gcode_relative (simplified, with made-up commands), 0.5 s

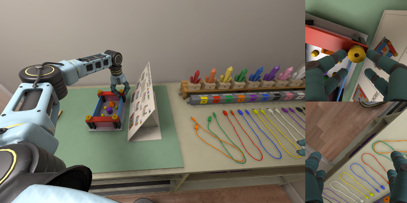R 431 -339 274, 0 0 -100, 24 97 0, 112, tips 19 -66 131, 19 66 131, -19 66 131, -19 -66 131. L 544 463 117, 0 0 -100, 72 -69 0, 31, tips 19 24 131, 19 -24 131, -19 -23 131, -19 23 131. Base. Head 27 45. Camera 126 37 603, 63 32 -71, 45 -89 0

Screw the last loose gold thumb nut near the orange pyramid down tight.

T2 G91 G1 X5.9 Y-3.2 Z0.2 A0.2 B-0.3 C18.8 S31.2
